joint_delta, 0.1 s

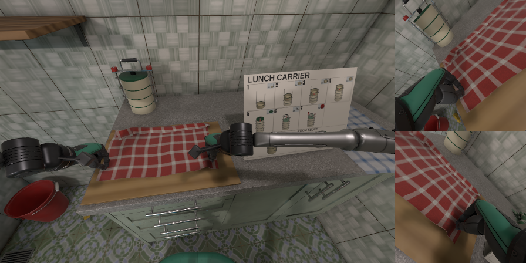R joints 87 46 -100 125 -138 66 -107, 422 -51 934, -1 0 -100, 95 31 -1, 0, tips 13 43 125, 16 53 126, 6 44 74, -10 40 66, -21 39 60. L joints 6 108 -29 134 47 -34 66, 383 322 932, -2 -2 -100, -100 5 1, 0, tips 16 -49 123, 17 -59 124, 6 -44 73, -10 -40 65, -21 -39 58. Torso joints 304. Base. Head 0 40. Camera 113 0 1363, 72 0 -69, 0 -100 0

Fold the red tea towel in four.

R497499498497498499501500t506532485i507468483m500500497r500500497l501500497 L495496502498502498496500t502487493i502516494m500500499r500500499l500500499 B500500500
